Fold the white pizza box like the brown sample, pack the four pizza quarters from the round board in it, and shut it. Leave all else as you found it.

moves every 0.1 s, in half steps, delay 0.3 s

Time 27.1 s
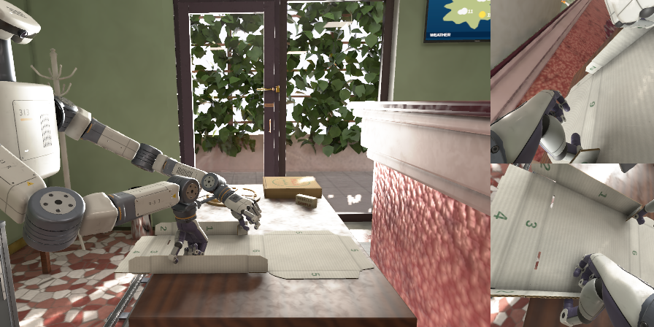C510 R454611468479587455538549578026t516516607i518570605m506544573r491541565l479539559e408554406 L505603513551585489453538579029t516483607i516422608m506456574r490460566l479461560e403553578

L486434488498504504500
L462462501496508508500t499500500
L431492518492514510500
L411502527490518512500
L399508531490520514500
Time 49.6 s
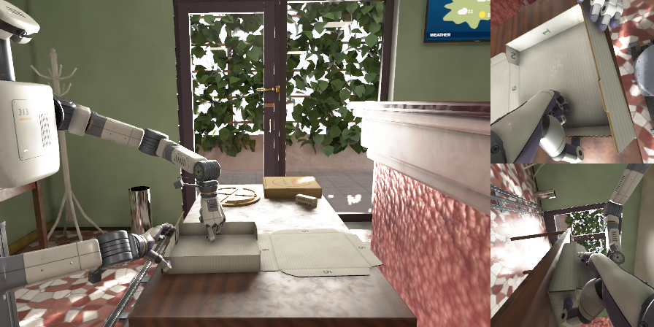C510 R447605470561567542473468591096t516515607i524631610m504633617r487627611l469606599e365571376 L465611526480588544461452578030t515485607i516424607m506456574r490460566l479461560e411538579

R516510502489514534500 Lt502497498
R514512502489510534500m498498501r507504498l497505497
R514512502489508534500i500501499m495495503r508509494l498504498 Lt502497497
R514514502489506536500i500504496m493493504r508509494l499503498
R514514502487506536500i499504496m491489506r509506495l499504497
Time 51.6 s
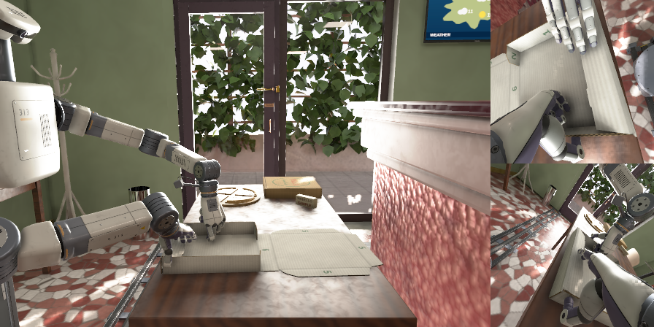C510 R448607470502599512506488599096t516516607i528637604m506637615r485631610l466617593e390561385 L465611526480588543461452579029t516483607i516423608m506456574r490460566l479461560e411538579

Ri501501499m503494505 L498410504496474490500t498501502i501506498e495456534
L500452506498484494500t497501502i501508498e497474518
Rm509495503 L502490502i501505498e500492504
Rm509493504 Li500502499e500502498
Rm509492505 Lt499500500
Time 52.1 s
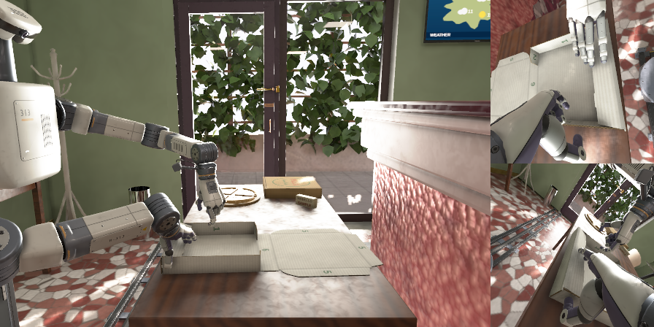C510 R449607469502599512505488599096t516516607i529639602m499639614r485631610l466617593e390561385 L464594526477589540449454572036t518487608i514414613m506456574r490460566l479461560e410530585

Rm508490506
Rm506491506
Rm501492506
L500502500
L496500500
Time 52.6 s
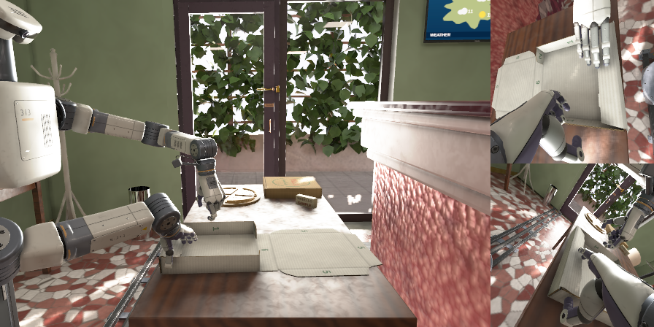C510 R449607470502599511506489599096t516516607i529639602m508638615r485631610l466617593e390561385 L464592526476589539447454571034t515487610i515419611m506456574r490460566l479461560e410530586

L496498500
hold
hold
hold
Li500500501
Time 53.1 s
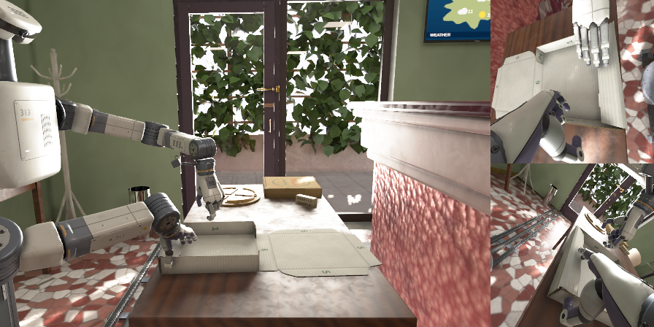C510 R449607470502599511505489599096t516516607i529639602m508637616r485631610l466617593e390561385 L464592526476589540447454571034t515487609i515419611m506456574r490460566l479461560e410530586

Lt501503505i500495507m500500507r500501503
Lt503510512i502486513m499495527r500502517l501503510
Lt501518513i503478511m498462547r497479547l500495533
Lt497520508i505483506m498440541r496446551l496466547
Lt499515502i503494501m499446520r496434533l491437531
Lt499507499i503498500m499474503r500454508
Lm500490499l498471495
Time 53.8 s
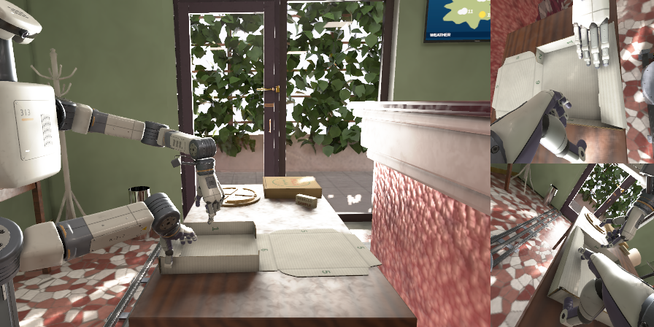C510 R449607470502599511505489599096t516516607i529639602m508637616r485631610l466617593e390561385 L464592526476589540447454571056t517497621i516403623m505449605r490461589l480464574e410530586

Lm500496500r501494499l501490496
Lt500501500l501495497
Ll500496498
L500500500498498500500t500489502i500505502m500506500r500505500l500504502
L492500494496488496500t500483502i500512502m500512500r500512500l500510505
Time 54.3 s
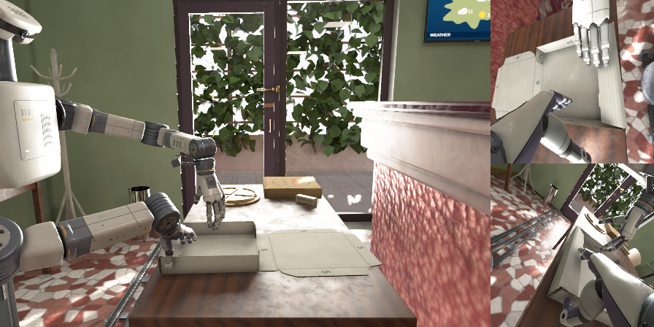C510 R449607470502599511505489599096t516516607i529639602m508637616r485631610l466617593e390561385 L464592526476589540447454571096t515512623i521394624m504394625r487395622l472400604e410530586

L484500488492478490500i500511501m500511500l500509504
L478500485492472488500t500490500i500510500m500511500r500510499l500508503
L476500485492472488500t500491499i500509499m500511499r500511500l500512502
L476500483492470488500t500490500i500510500m500512500r500511500l500514501
L477500481490470486500t500489500i500510500m500512500r500512500l500506500
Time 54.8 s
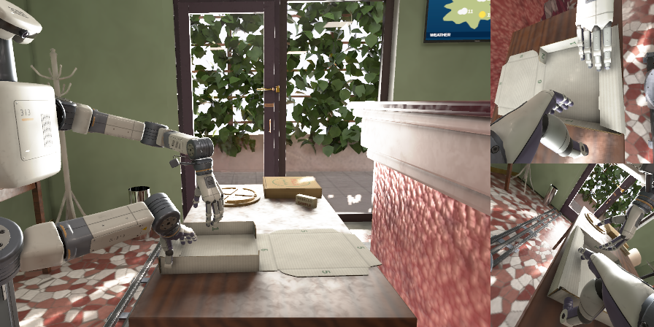C510 R449607470502599511505489599096t516516607i529639602m508637616r485631610l466617593e390561385 L462592525476590535440458568078t515498625i521405626m504404626r487404622l472406608e408530588

L478498483490470486500t500496500i500511500m500510500r500511500l500504500
L478498483490472486500t500498500i500504500m500505500r500505500
L476500483492472488500t500498500i500504500m500503500r500503500
L476500483492472488500m500501500
L476500483490472488500t500491499i500506499m500503500
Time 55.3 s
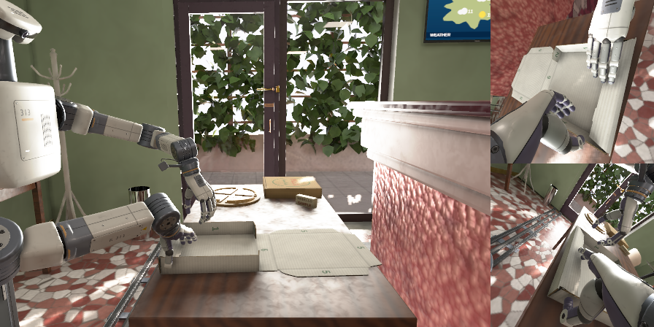C510 R449607470502599511505489599096t516516607i529639602m508637616r485631610l466617593e390561385 L457592520480595523420471553048t515484625i521420626m504422625r487421622l472420609e404533592

L478500483490472488500t500497500i500503500m500501500e492512502
L476502483492470488500t500501500i500499500
L477500481492470488500t500503500i500498500
L477500481490472488500
L477500481490472486500
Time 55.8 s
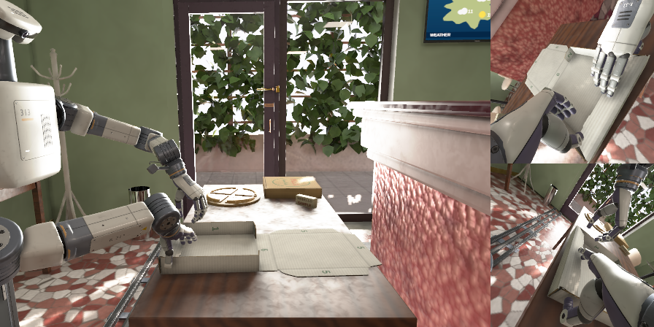C510 R449607470502599511505489599096t516516607i529639602m508637616r485631610l466617593e390561385 L451592515487598511407484534037t515478624i521427625m504426625r487424622l472422609e400536594

L476500483492470486500
L476500483492472488500
L486500490494482494500
hold
L500500500
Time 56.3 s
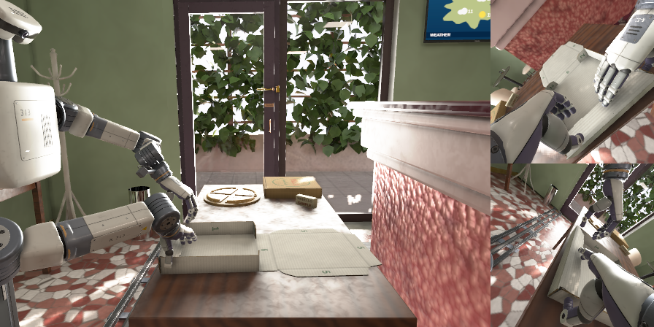C510 R449607470502599511505489599096t516516607i529639602m508637616r485631610l466617593e390561385 L446591511497600502401497510041t515481624i521425625m504425625r487424622l472422609e399542593

hold
hold
L500516500502500502500
L498532500502500506500
L498542502502502508500e498508496
L498538502502502506500e498504498
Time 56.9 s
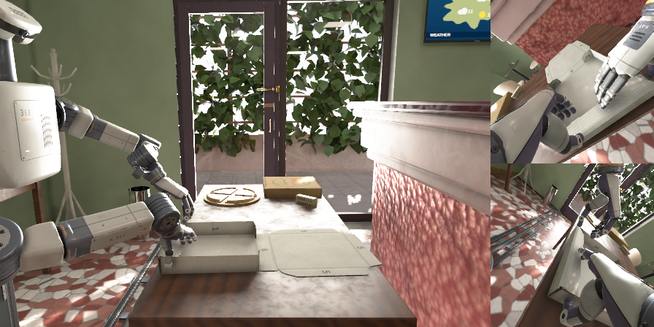C510 R449607470502599511505489599096t516516607i529639602m508637616r485631610l466617593e390561385 L444591509500600499400500502041t515481624i521425625m504425625r487424622l472422609e398544592

L498524502
L498510500500500502500
hold
hold
hold
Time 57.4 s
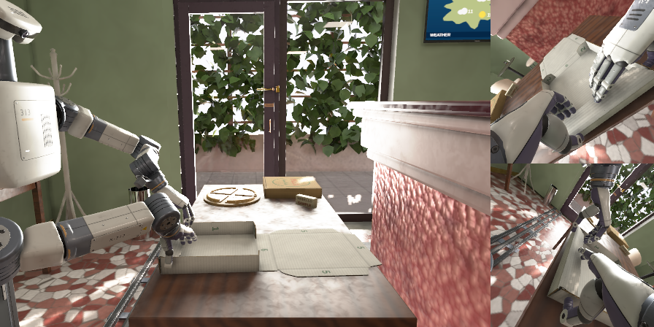C510 R449607470502599511505489599096t516516607i529639602m508637616r485631610l466617593e390561385 L443599509495600501400495503041t515481624i521425625m504425625r487424622l472422609e398546591

hold
hold
L502498500
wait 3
R498476504i488463520m496446507r501450511l506461514 L500510500500500504500
R498446506498500502500i486447518m497411480r504414486l512428496 L500518500500500508500
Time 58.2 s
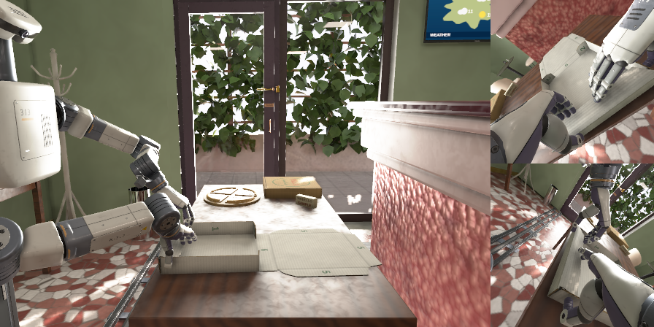C510 R449607470502599511505489599096t516516607i529639602m508637616r485631610l466617593e390561385 L443599509495600500400495503041t515481624i521425625m504425625r487424622l472422609e398546591

R498448510500510500500i489454509m500418453r505422450l512431462 L500524500500500510500
R498474514500524500500i498471487l505464454 L498524500500500510500
R499492518502532500500t500505499i499489500l501494472 L496524500500500508500
R501496522504536500500t500501500i499500500m501499495 L496522500500500506500m500498501
R501502524504536498500t500501500i500500499 L496520500500500506500
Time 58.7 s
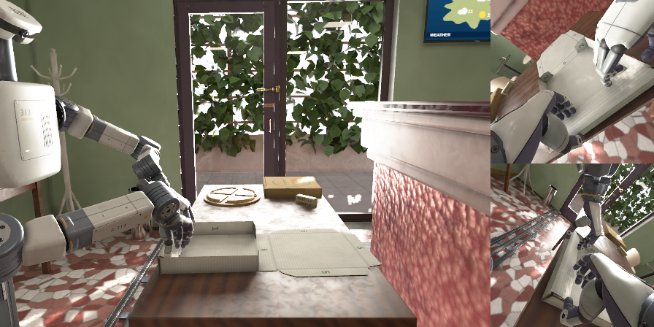C510 R449600471502599511507489599040t516516607i516590620m505551598r489546595l478545588e392559384 L443601509491600500400491503040t515481624i521425625m504426625r487424622l472422609e398547590

R499502526504538498500t500505499i501491493m500500498r500500498l500500498 L494520502
R499502526504538498500t500498500i500499494m500500499r500499500l501500500 L494520502m500498501
R499500524506538498500t500498500i500501498m500500501r500500501 L494520502500500504500m500499501
R501500524504536498500t500502500i500499500m500500499r500500499l500500499 L494520500m500500501
R501500524504534500500t500498500i501499497m500500501r500500501l499500500 L494520500m500499502
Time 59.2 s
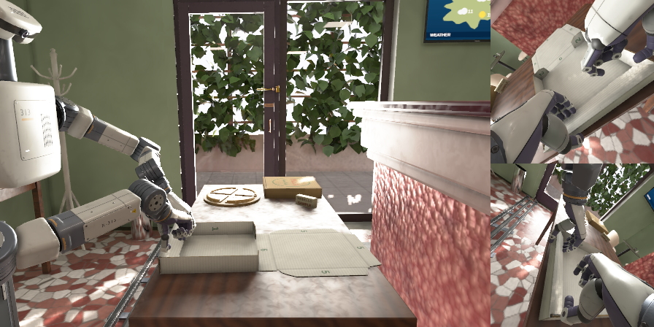C510 R449599476506599512536486592027t516519606i515578613m506544574r490541565l479539559e388562384 L443605509487599500401487502041t515481624i521425625m504425625r487424622l472422609e398548589

R502502516502524500500t500501500i500499499m500500499r500500499l500500499 L496516500502500504500
Rt500497500i500502497m500500501r500500501l500500501 Lm500497502
Ri500501499 L498504500500500502500
L500502500
Rt500498500 Lm500501499
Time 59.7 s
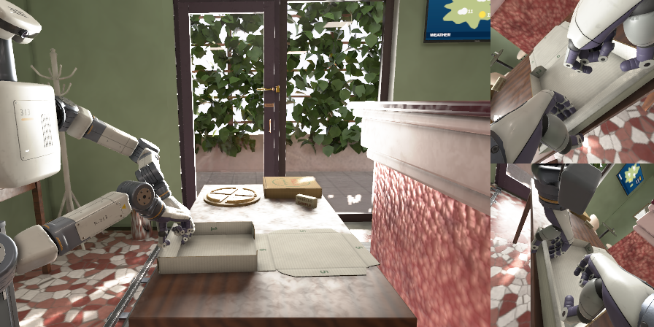C510 R449599481510599514561483578027t516518606i516576609m506544574r490540566l478539559e384569389 L442608510485599500401485502042t515481624i521425625m504424626r487424622l472422609e397549589

Rl501500500
Li500505500m500507499r500505500l500504500
Rt500498500 Lt499500500m500506500
L500500500i500505500m500505500r500505500l500504500
Lt500500501i500504500m500505500r500505500l500504500
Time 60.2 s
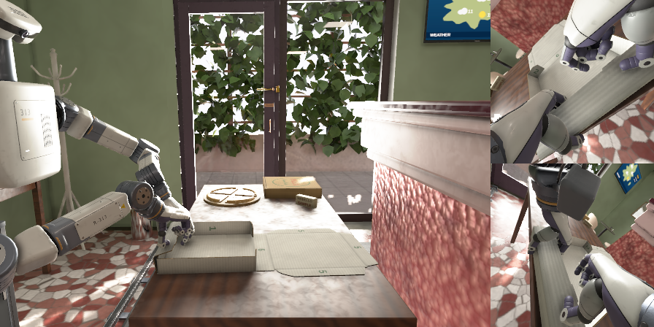C510 R449599481510599513562483577028t516517607i516577608m506544574r490540566l479539560e384569389 L442609510485599500401485502042t515482624i521425625m504425626r487424622l472422609e397549589

Rt500498500 Lt501500500i500504500m500505500r500505500l500505500
Li500504500m500505500r500505500l500505500
Lt500499500i500505500m500505500r500505500l500505500
Li500505500m500505500r500505500l500505500
Li500505500m500505500r500506500l500506500
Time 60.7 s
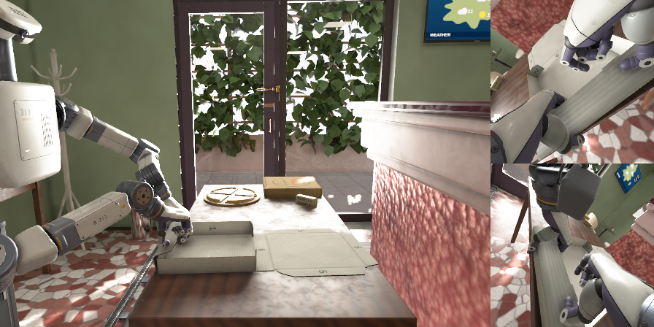C510 R449599481510599513561483577029t516516607i516577608m506544574r490540566l479539560e384569389 L441609510485599500401485502034t515483625i521433625m504434625r487433622l472430610e397549589

Li500505500m500506500r500506500l501506500
Li500505500m500506500r500506500l501506500
Li500505500m500506500r500506500l500506500
Li500505500m500506500r500506500l500506500
Lt500495500i500502500m500502500r500506500l500507500
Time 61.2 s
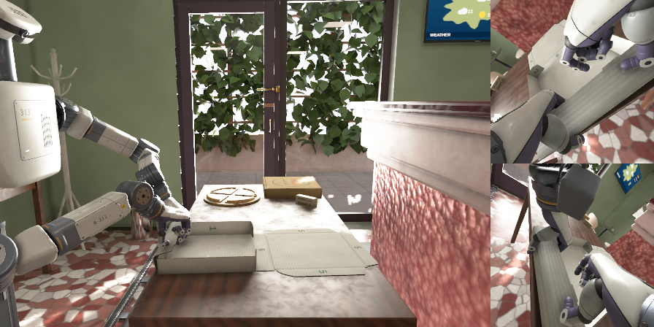C510 R449599481510599513561483577029t516516607i516577608m506544574r490540566l479539560e384569389 L441609510485599500401485502027t515483625i521440625m504442626r487441622l472438610e397549589

Rt499499500 Lt501482497i500504498m500502498l501501499
Lt502471493i499509496m500504497l501502499
Lt503464489i499513494m500506496l501502499
L502500500t502470490i499511495l501502499
Lt501474492i500507497l501503499
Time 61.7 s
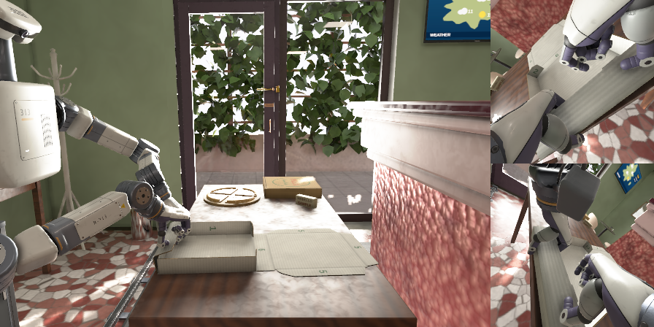C510 R449598481510599513562483577030t516516607i516577608m506544574r490540566l479539560e384569389 L441609509484599501401484503017t516479624i521446624m504449624r487450622l472444609e397549589

Rt501499500 L500496498t500480494l501504499
Ll501502499
Ll501502499
L500498500
Rt502498501
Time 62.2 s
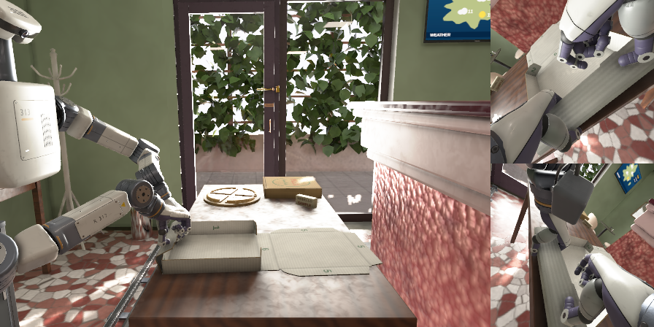C510 R449598481511599513562483577029t515517606i516577608m506544574r490540566l479539560e384569389 L441609510484599501401484503003t516471623i521452622m504453622r487450622l472446609e397549589

Lt500479493i500504498m501503498l500501500
L500496500
L498496498
Li499503499l501501500
Rt502498500
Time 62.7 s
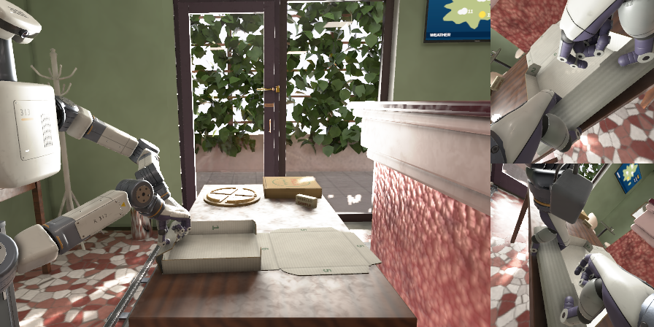C510 R449597481510599513562483577029t516517607i516577608m506544574r490540566l479539560e384569389 L441609510484599501401484503003t516470622i521452622m504452622r487450622l473446608e397549589

L500498500
hold
hold
hold
Lt499480494m500504497l501502500
hold
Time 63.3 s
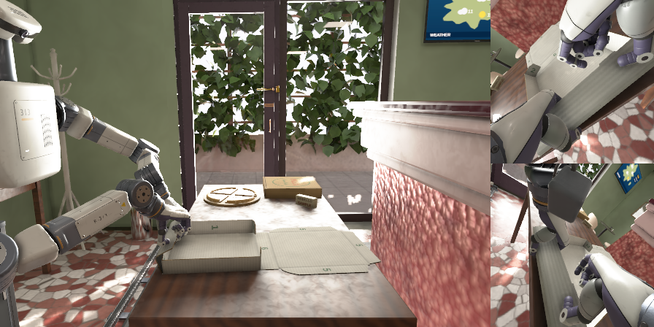C510 R449597481510599513561483577029t517517607i516577608m506544574r490540566l479539560e384569389 L440609510484599501401484503003t516470622i520452622m505452622r487450622l473446608e397549589

Rt500498501 L502496498
hold
L502496500i500503499l502503499
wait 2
R504518500502496500500t500498500
R506526500502494500500
R504534500
R504540500500498500500
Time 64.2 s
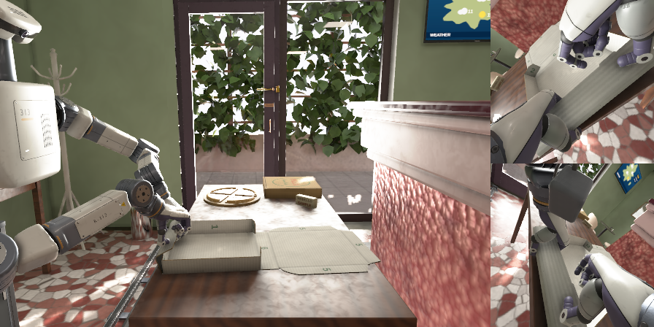C510 R449597481510599513561483577029t516516607i516577608m506544574r490540566l479539560e384569389 L440609509484599501401484503003t516470623i520451622m505453621r487450622l473447608e397549589

R504546500
R504550500
R504556500 Lt498479493i500504499m500501500r501502498l500502500
R504560500 Lm500498503l500501500
R502566500t500495502
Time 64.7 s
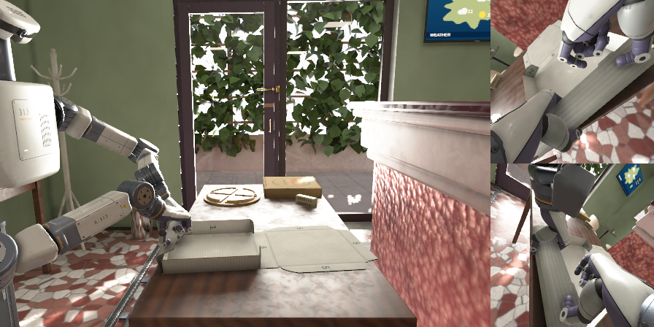C510 R449598481511599514559483579028t517518606i516577608m506544574r490540566l479539560e385568389 L440609510482598500402482502004t517471623i521449623m505455619r487450622l473447608e397549589

R502570500t500493503 Lt497478493i500508497m500498501r500503498l502502499
hold
R508504500500500502500t501492503 L508504500500500502500
R508504500 Lt501475492i499513495l500499500
Rt501491502 L508504502t502476492i499510496
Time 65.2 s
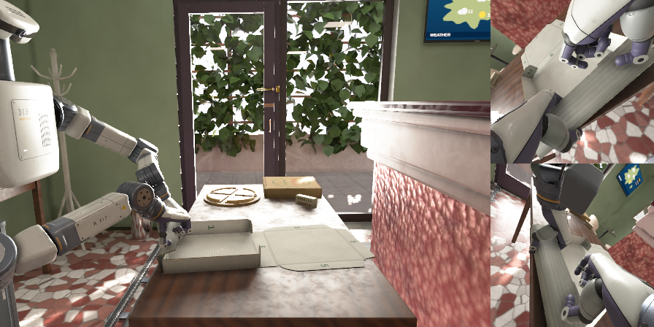C510 R449599481511598513559483579026t515520605i516577608m506544574r490540566l479539560e384569389 L439610510481598500402481501008t517472623i521445624m505454622r488449621l473447609e397549589

Lt503480493i499504498m500503499r501503499l499500500
Li499503499m500502499l500501500
Rt500497501 Lm500503498
Ll501501500
R502510496502498496500t500498500
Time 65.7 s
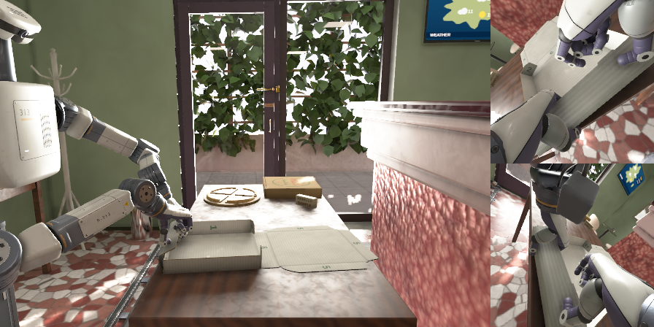C510 R450597482511599512559484579031t516515607i516577608m506544574r490540566l479539560e386568390 L440610510479598499402479501001t516468622i521451622m505452622r488451621l472446608e397549589

R500498490506496490500
R499492482511490482500t499499500
R499492474517486474500t498499500
R497496472519482469500t498500499 Lt502479493i499509497m500509497l500501500
R497500472519480467500t498501499
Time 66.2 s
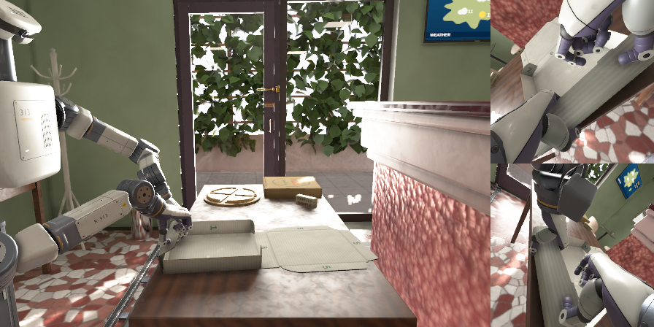C510 R450597481514598515557480579031t517514608i516577608m506544574r490540566l479539560e385568389 L440610510480598499402480502000t516467622i521451623m504452622r488451621l473447609e397549589

R497502472519480467500t498501499 Lt502479493i499510497m502510497l500501500
R497502470521480467500t498501499 Lm503510495l500501500
R499504474517484470500 Ll500501500
R503504476513488478500
R502506486510490486500e515456472
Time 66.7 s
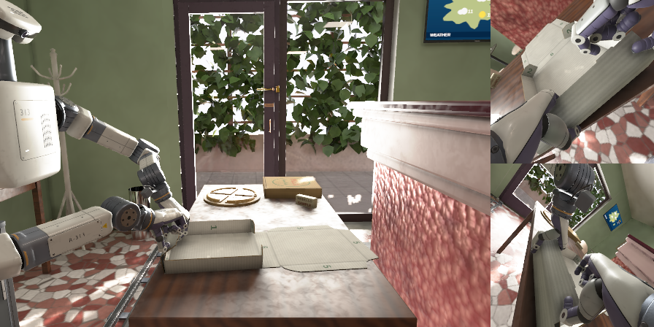C510 R450595475535588533536455582029t516517607i516577608m506544574r490540566l479539560e376565376 L440609510481598499402481502000t516467622i520452624m503453623r488451621l473448609e397549589

R504506486508494488500t499497500e509472482
R504506488506494486500t499496500e482510499
R504506486506492484500t498494501
R502504484511488478500t498493501 Lt502478491m502510494
R501504478517484474500t499494500
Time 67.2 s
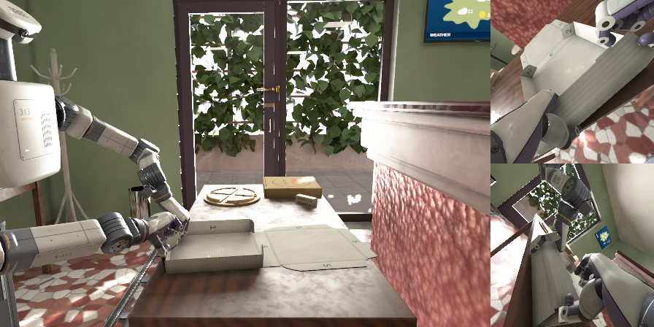C510 R449594471545578544521443579024t517521606i516577608m506544574r490540566l479539560e376554367 L440609510480598499402480502000t517467623i520452624m503454623r488451621l473449609e397549589

R501502474519482469500t500497500
R501502472519482469500t501501499
R501506476517484470500t501502499
R501512480515486474500t501502499 Lt501478491r500501500
R500526488508492484500
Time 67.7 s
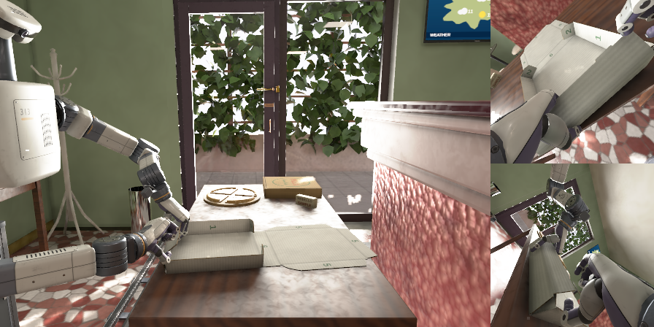C510 R450594466553562558499432574031t515514607i516577608m506544574r490540566l479539560e361571375 L440609510481598499402481502000t517467623i520452624m505454623r488451621l473449609e397549589

R500536496
R502540506e502508512
R502534512496500502500e506506508 Lm501511493
R501522520492502502500e508502502
R499512526488502504500
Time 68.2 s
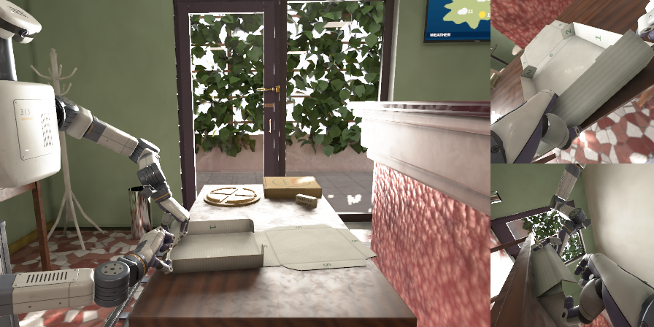C510 R450599463556548567483428567029t516517607i516577608m506544574r490540566l479539560e355579385 L440609510481598500402481502000t517467623i520452624m505454623r488451621l473449609e397549589

R499508528480502505500i500499500
R503508524476504507500i500498501 Lt501478492i500507497m502511493
R504508516482504505500t501502500i500498501 L500506500500500500500
Rt501505500i500496501m500500497r500500497l500500498
R502510508t501505499
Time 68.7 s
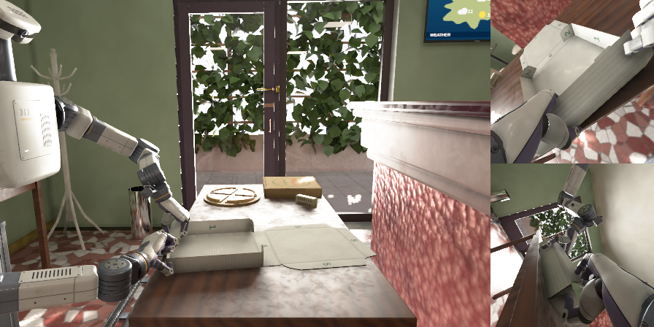C510 R449603467556554563485432572030t515517607i516578606m506544574r490540566l479539560e357578384 L440609510480598500402480501000t517467623i520452624m504455623r488451621l473449609e397549589

Rm500500497r500500497l501500497
Rm500500497r500500497
Rt501502499i500497501m500500497r500500497l500500498 Lm502511492
Rt501501500i500498501m500500497l500500498
R506510506496502502500r500501498l500501498 Lt500487496i499504499m501506496r500501500
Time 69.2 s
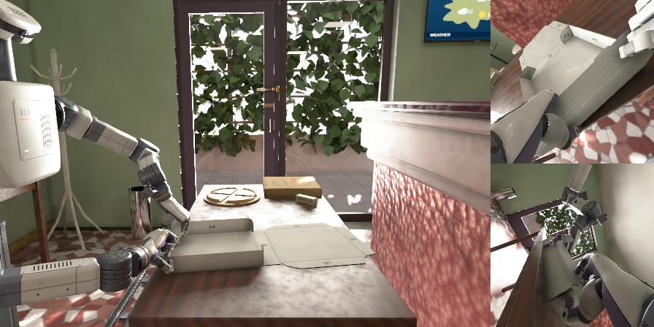C510 R449603469556560558487437577028t515518606i516578606m506544570r490540563l479539557e359576382 L440609510480598499402480501000t517467623i521452624m504455623r488451621l473449609e397549589

R508510506494502504500 L502504498500500498500t500499500i500501500m500501500r500501500
R512512508494504506500i500499502m500500501r500501500l500501500 L504504498500498496500t500502500i500498500m500498500r500498500l500498500
R512512508494504508500t501501500l500500501 L504504498500498494500t500503499i501493501m500495500r500496500l500496500
R512512506494504506500m500500502r500500502 L504500498500498492500t500508500i501484502m499485501r500483501l500487500
R512510504494504506500l500499501 L504498496t499521500i502469501m499469503r500475501l499475501
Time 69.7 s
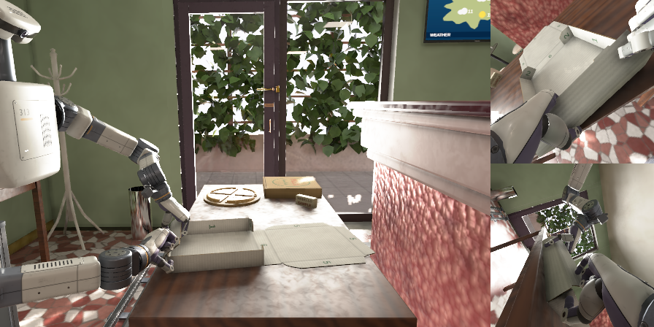C510 R450603469555561557488438578028t515518606i516577605m506544567r490541560l479540554e360576381 L441609510481598499402481501000t517469623i521452624m504455623r488451621l473449609e397549589

R510508504494504506500m500500502 L504498498502498494500t499532500i500459497m500467502r500466500l500471501
R510508504494504506500l501500501 L506500498502498494500t499522501i499462496m501471501r500475499l499476500
R508508504496504506500r500500501 L506504500500498494500t499508500i497469494r500485499l501487499
R506508504496506506500 L506502502500498494500t500498500i497488498m501490500
R504508504496506506500 L504502502500498496500i499506503m500492500r500498500l501496498
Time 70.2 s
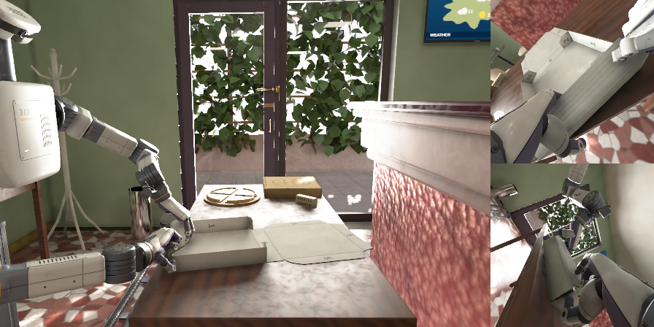C510 R452603470554566553493441580028t516518606i516578607m506543570r490541562l478540556e363574380 L442609510486599500401486498062t516496624i523416624m503421625r488419622l472419610e397550589

R504508502496506506500 L506502500500498496500t500499500i501513504m500493500r500499500l501496498
R506508502496506506500 L506500500500498496500i501511503
R506508502496506506500 L506500500500496494500m500497501l500496498
R504508502496506506500 L506500500500496494500i500502501m500500501
R504508502496506506500 L506500500500498494500m500503500l499495498
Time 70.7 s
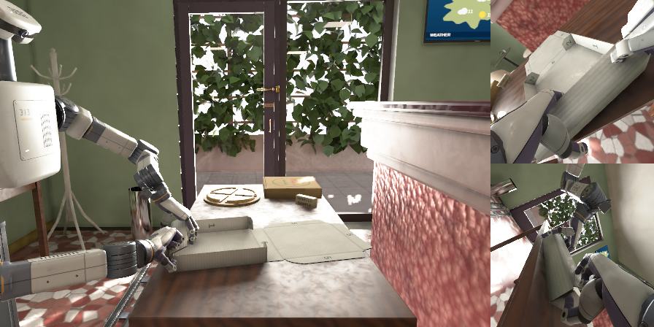C510 R452604470553569550498442582028t515518607i516578606m506544570r490541563l479540556e365572379 L443609510490599499401490497076t515497624i520404624m504408625r488409622l473409609e396551589

R504508502496506506500 L506498500502498494500
R504508502 L506498500502498494500
R504508502496504504500 L506498500500496494500m500501500l499498499
R504508502496506506500 L508500502l499500500
R502506502496506506500 L508500500500498496500l499500500
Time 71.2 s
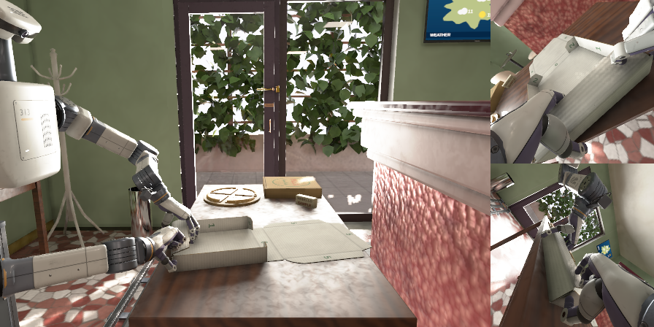C510 R453604470552572546505444583028t515518606i516578606m506544570r490541563l479540556e367570377 L445609510495600500400495495073t515497624i521409625m504408625r488409622l473406608e396551588

R504508502496506506500e518480489 L508500500500498494500
Re516482490
R502508500498502504500 L502500500500498498500
hold
hold
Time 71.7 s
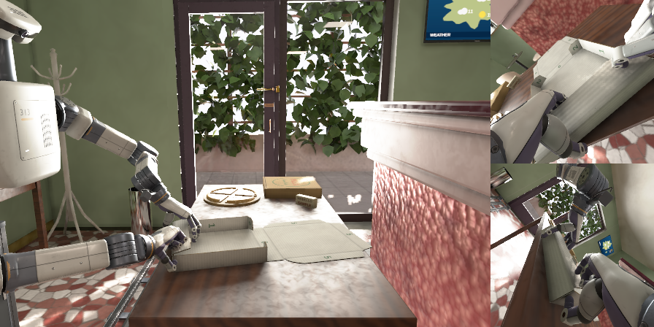C510 R453604470551575542510446584028t515518607i516578606m506544570r490541563l479540556e370567375 L446608510499600500400499492073t515497624i521409625m504409625r488409622l473409608e396552588

hold
hold
L502502500
L502504500
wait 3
L504480502
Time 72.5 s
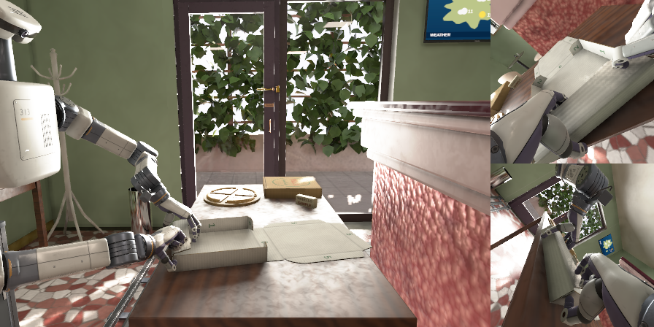C510 R453604470550576542510446584028t515518607i516578606m506544570r490541563l479540556e371565374 L446608510500600500400500492073t515497624i521409625m504409625r488409622l473409609e396552588

L504458502
L504442506500498500500e514474508
L500444508500494500500e512476508
L498444512500492500500e510478506
L498450510500492500500e508482504
L500466508500494500500
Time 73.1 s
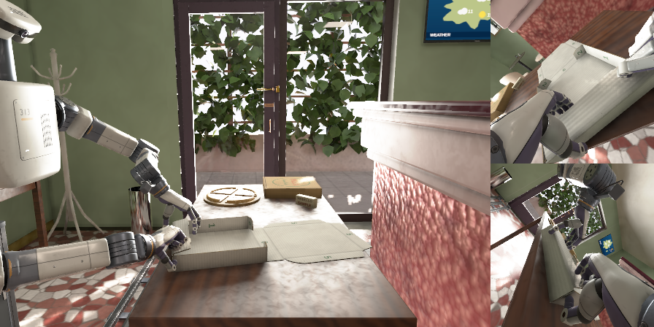C510 R453604470550576542510446584028t515518607i516578606m506544570r490541563l479540556e371565374 L447602510500600500400500491073t515497624i521409625m504409625r488409622l473409609e397550589

hold
hold
hold
L498504498t500487500i500511500m500512500r500512500l500512501
L496504498
